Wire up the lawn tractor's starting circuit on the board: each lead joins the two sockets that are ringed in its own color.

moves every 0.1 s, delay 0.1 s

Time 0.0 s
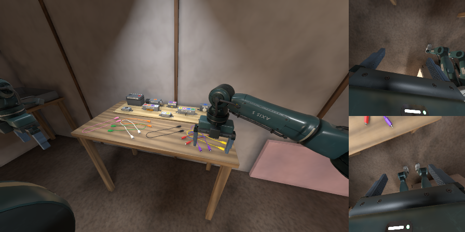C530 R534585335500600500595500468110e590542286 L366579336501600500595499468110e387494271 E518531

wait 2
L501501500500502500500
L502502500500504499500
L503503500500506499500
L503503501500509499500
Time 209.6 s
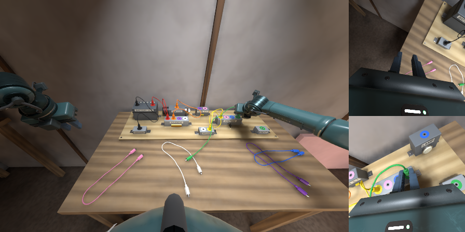C538 R598605395518572567597500475013e613550288 L403575334489590541597500526026e365537252 E500538

R500505500
R500505500
R500506500
R500507499
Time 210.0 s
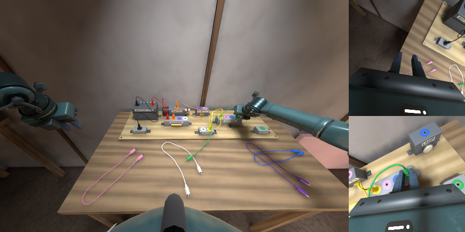C538 R598606395518572567597500475013e613551288 L403575334489590542597500526026e365537252 E500538

R500509499
R499511499
R499512499
R499514499
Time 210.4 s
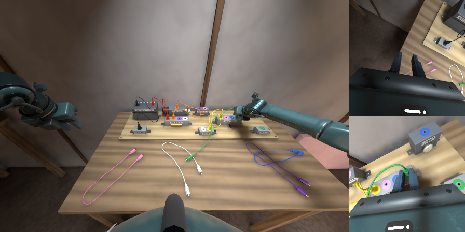C538 R598607395518571568597500474013e613552289 L403575334489590542597500526026e366537252 E500538

R499515499
R499514499
R499517498
R499519498
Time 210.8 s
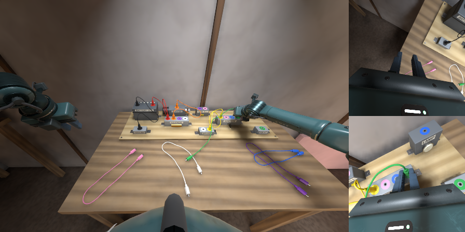C537 R598609395518570569597500474013e613553289 L403575335489590542597500526026e366537252 E500538

R499522498
R499524498
R499527497
R501503502499500500500
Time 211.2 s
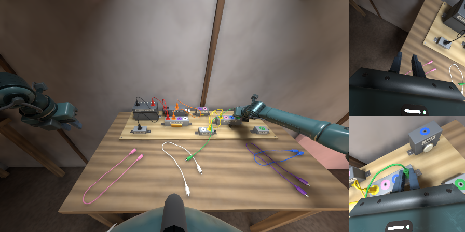C537 R599609396518569570597500474013e613553289 L403575335489590542597500526026e366537253 E500538

hold
hold
R501503502500500500500
hold
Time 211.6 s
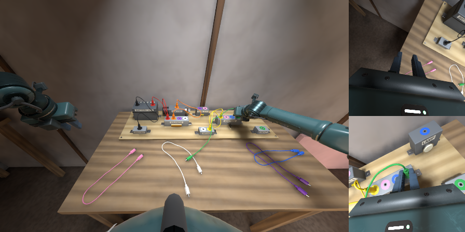C538 R598608395518569570597500474013e613553288 L403575334489590542597500526026e366537252 E500538

hold
R501501502
R501498502
hold
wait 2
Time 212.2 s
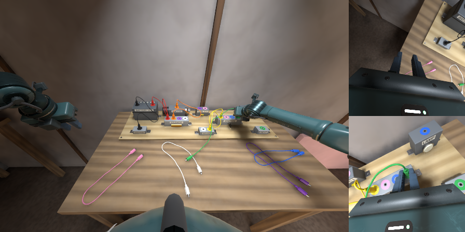C538 R598608395518570569597500475013e613553288 L403575334489590541597500526026e365537252 E500538

R500500500500500500500
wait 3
R500500500500500500510
R500500500500500500508
hold
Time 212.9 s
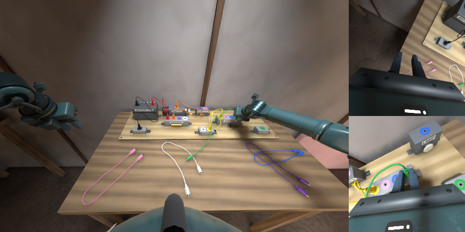C538 R598608395518570569597500475019e613553288 L403575334489590541597500526026e365537252 E500538

hold
R500496498
R498487491499501500500
R496479484496503501500
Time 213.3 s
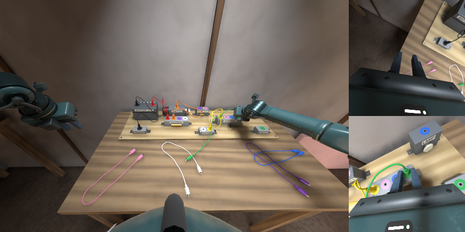C538 R598608394518570569597500475021e613552287 L403575334489590541597500526026e365537252 E500538

R493477478490505503500
R488479475486507505505
R481485474484508506500
R475492474484508506500
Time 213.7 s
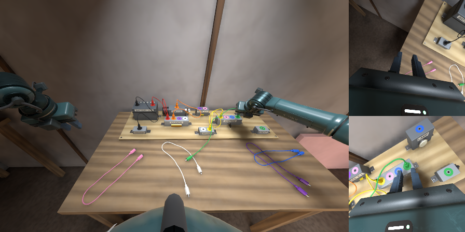C538 R595599386519578559595501468026e616547286 L403575334489590541597500526026e365537252 E500538

R470498475484507506500
R468501476484507507500
R467503477484508508500
R467502477485508508500
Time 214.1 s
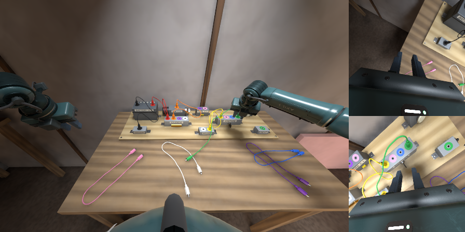C538 R583597375517591537591501458026e612545290 L403575334489590541597500526026e365537252 E500538

R467502477485508508500
R468501477485507508500
R467501477486507509500
R467501477486508509500
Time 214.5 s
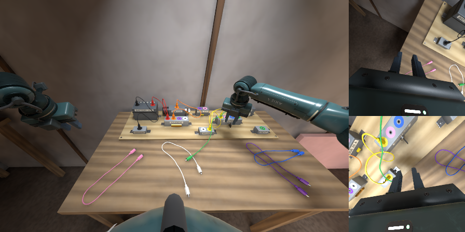C538 R570597365509599515585500447026e607545295 L403575334489590541597500526026e365537252 E500538

R467501477486508510500
R466501477487507510500
R466503477487507510500
R466504478487508511500
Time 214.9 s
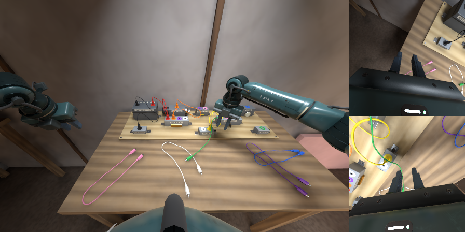C538 R555598355495600495578501438026e603547298 L403575334489590541597500526026e365537252 E500538

R467506479487508512500
R467508479488507512500
R468510479489507512500
R467511480489508512500
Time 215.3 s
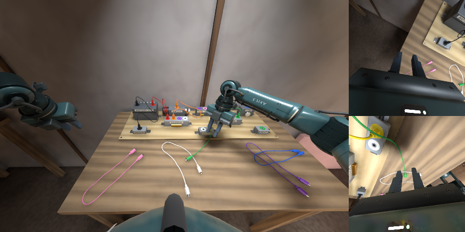C538 R541600346477595478571500429026e600551299 L403575334489590541597500526026e365537252 E500538

R468513480489508512500
R469515481489507513500
R471517483490507514500
R475519486491507513500e499519494
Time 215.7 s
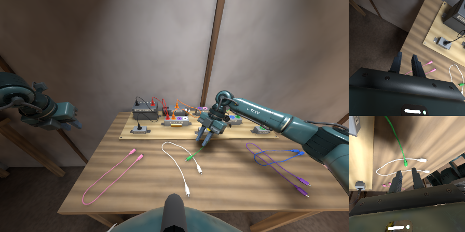C538 R527606338458585467562500422026e599559298 L403575334489590541597500526026e365537252 E500538

R483520490492506511500
R490518494495505508500
R494515497497503505500
R496511498
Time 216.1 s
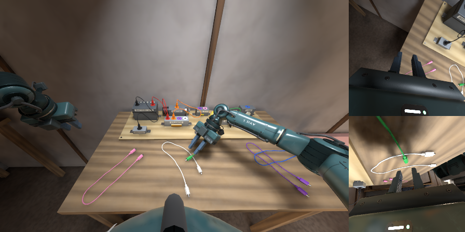C538 R519613333442572463555501416026e598567296 L403575334489590541597500526026e365537252 E500538

R497508499
hold
R500502500
hold
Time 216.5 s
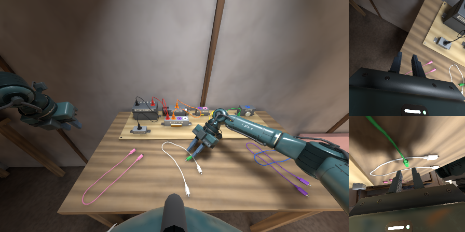C538 R518617332441571462554501416026e597569295 L403575334489590541597500526026e365537252 E500538

hold
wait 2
R499503498
R497506497499499500500
R497509497
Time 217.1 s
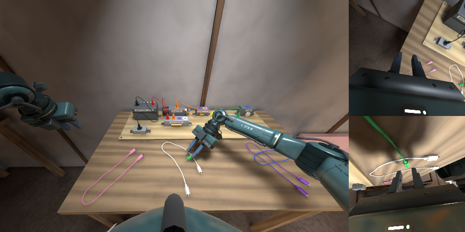C538 R518618332441571462554501416026e597569295 L403575334489590541597500526026e365537252 E500538

R498510498
R499511498
R500510499
R500508500
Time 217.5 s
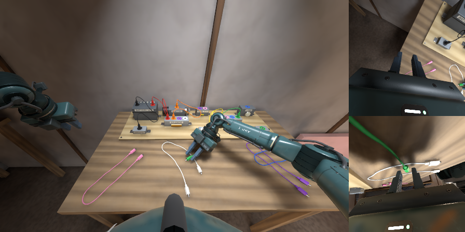C538 R517622331441571461555500416026e596571295 L403575334489590541597500526026e365537252 E500538

R500506501
hold
hold
R500500500500499500474
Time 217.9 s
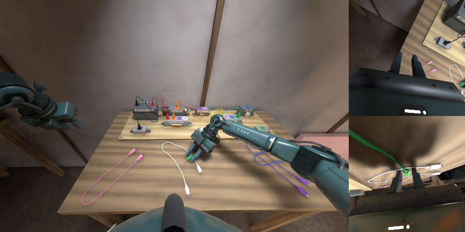C538 R517624331441571461555500416026e595572295 L403575334489590542597500526026e365537252 E500538

hold
hold
hold
hold
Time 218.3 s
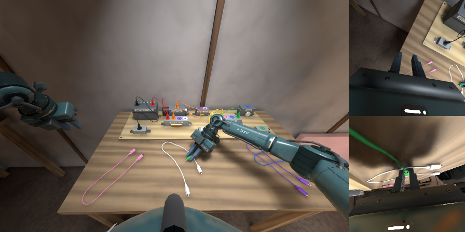C538 R517624331441571461556500417014e595572295 L403575334489590541597500526026e365537252 E500538

hold
R503488501501500499500
R508475502503498497500
R516464505506495492500
R523462507508493488500
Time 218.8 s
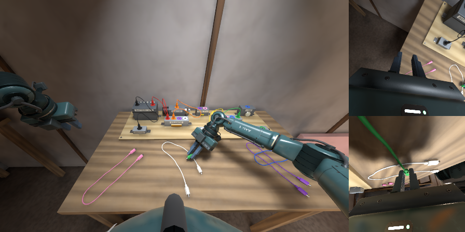C538 R518621331442572461556500417013e597569295 L403575334489590541597500526026e365537252 E500538

R532466511510492486500
R540472513511492486500
R545475515511492487500
R546478516511492487500
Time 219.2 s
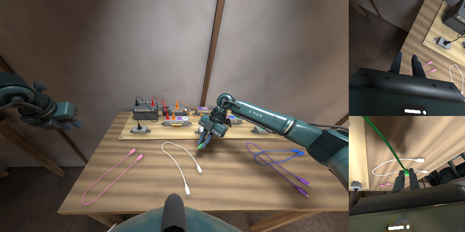C538 R531605336462587468565500424013e601558297 L403575334489590541597500526026e365537252 E500538

R547481516512492487500
R548484517512492488500
R549487518512492488500
R550490519513492489500
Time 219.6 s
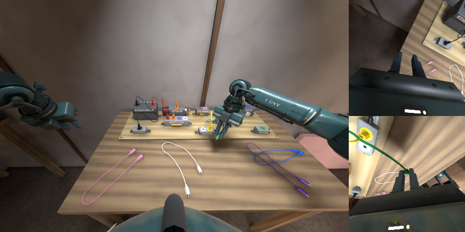C538 R552596343482596481574500432013e607549294 L403575334489590541597500526026e365537252 E500538

R550494519514492489500
R550497519514492489500e517490483
R551499519514492489500
R550500520515492490500
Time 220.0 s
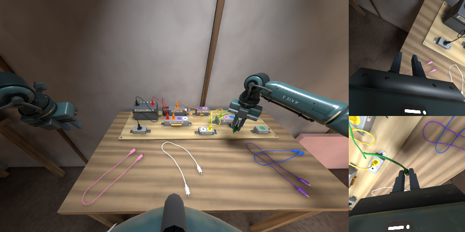C538 R573593351500600499581500442013e614545289 L403575334489590541597500526026e365537252 E500538

R550500520515492491500
R550499520515492492500
R550499520516492492500
R549499520516492492500
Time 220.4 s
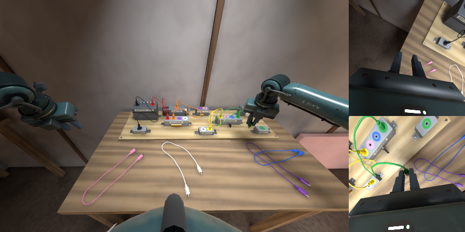C538 R594593359512597521588500452013e620544280 L403575334489590541597500526026e365537252 E500538

R548498520516492492500
R548499520516492493500
R545507519517492494500
R538515516517492494500
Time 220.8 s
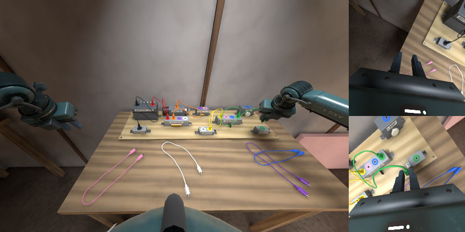C538 R613593367518589542592500462013e625544271 L403575334489590541597500526026e365537252 E500538

R524523510514494495500
R509526505511495497500
R500523503507497499500
R499517501503499499500
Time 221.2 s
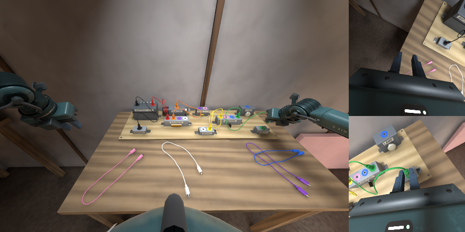C538 R626601373519575563596499472013e628547265 L403575334489590541597500526026e365537252 E500538

R499511500501500500500
R500506500
hold
hold
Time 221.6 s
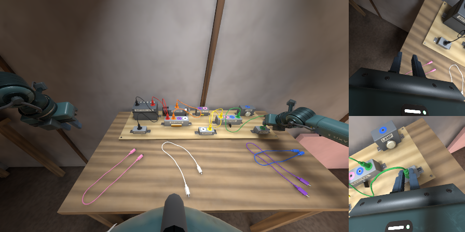C538 R626606373518573566596500473013e628549265 L403575334489590541597500526026e365537252 E500538

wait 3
R500502500
R500504501499500500500
R500505502
R500505502499500500500
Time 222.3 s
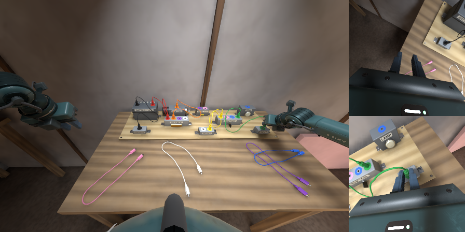C538 R626607373518574565596500473013e628549265 L403575334489590541597500526026e365537252 E500538

R500505500
R500504500
R500504500
R500505500
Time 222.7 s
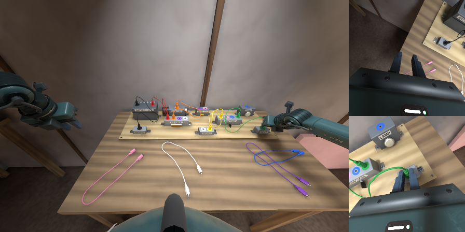C538 R626609374518574565596500473013e627550266 L403575334489590541597500526026e365537252 E500538

R500506500
R500506500
R500508499
R500509499
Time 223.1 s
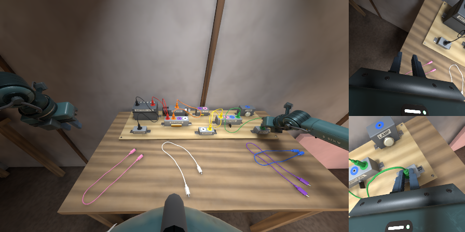C538 R626611374518574565596500473013e627551266 L403575334489590542597500526026e366537252 E500538

R499511499
R499512499
R499513498
R499513498
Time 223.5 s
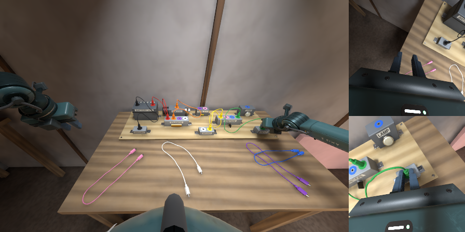C538 R626612374519573566596500473013e627551267 L403575334489590542597500526026e366537252 E500538

R499516498
R499518498
R499521498
R499523497
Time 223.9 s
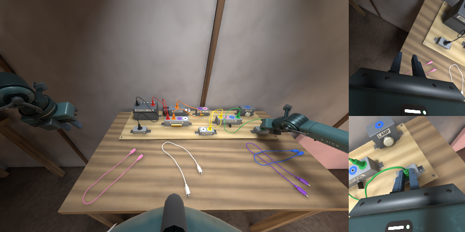C537 R627612374519572567596500473014e627552267 L403575335489590542597500526026e366537252 E500538

R499525497
R499526497
R501503502500500500500
hold
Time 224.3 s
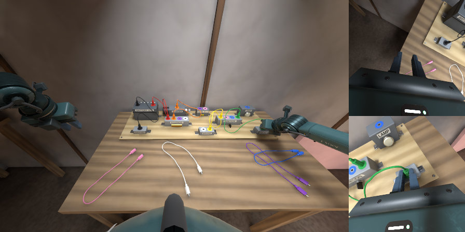C537 R627613375519571568596500473013e627552267 L403575335489590542597500526026e366537253 E500538

R501503502
hold
hold
hold
R501500502
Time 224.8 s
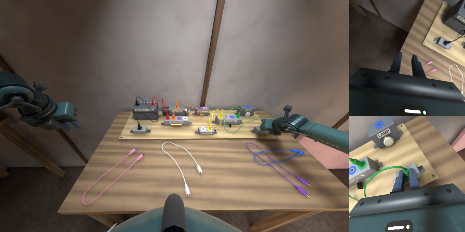C538 R626613374519571568596500473013e627552266 L403575334489590542597500526026e366537252 E500538

R501498502
hold
R501498502500500500500
hold
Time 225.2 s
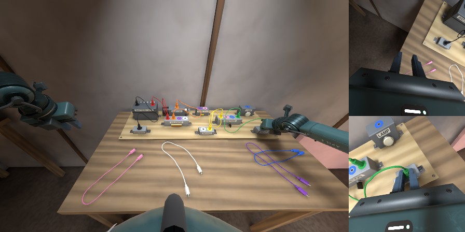C538 R626613374519571567596500473013e627552266 L403575334489590541597500526026e365537252 E500538

hold
R500500500500500500500
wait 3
R500500500500500500510
R500500500500500500508
hold
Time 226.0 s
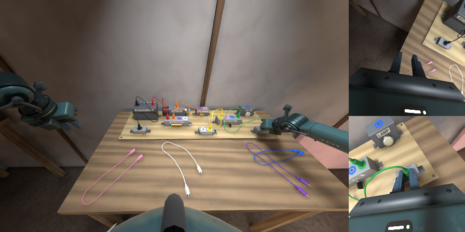C538 R626613374519572567596500473016e627552266 L403575334489590541597500526026e365537252 E500538

hold
hold
R499491494
R496480487498499501500
R490474479492497502500
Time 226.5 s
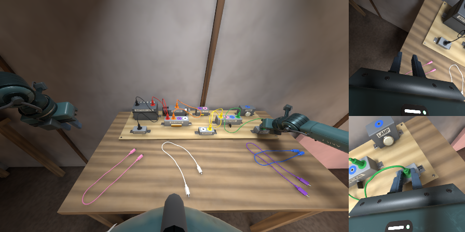C538 R626611373519572567596500473021e627551265 L403575334489590541597500526026e365537252 E500538

R482475473486495503505
R470483473483494504500
R460494477482493504500
R455503480482493503500
